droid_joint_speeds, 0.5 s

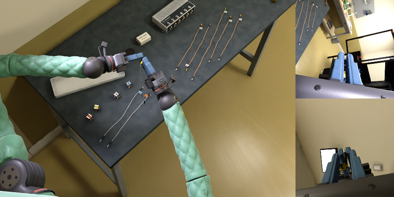R joints 67 -1 -74 82 26 25 -42, 716 456 356, -5 87 50, -10 49 -87, 22. L joints 110 92 -104 131 28 -34 126, 709 480 370, 97 -14 -18, 8 -51 85, 6. Torso joints 675. Camera 278 -306 1581, 25 42 -87, 85 -53 -2

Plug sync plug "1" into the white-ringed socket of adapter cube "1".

[0.00, 0.00, 0.00, 0.00, 0.00, 0.00, 0.00, 1.00, 0.00, 0.00, 0.00, 0.00, 0.00, 0.00, 0.00, 1.00, 0.000]
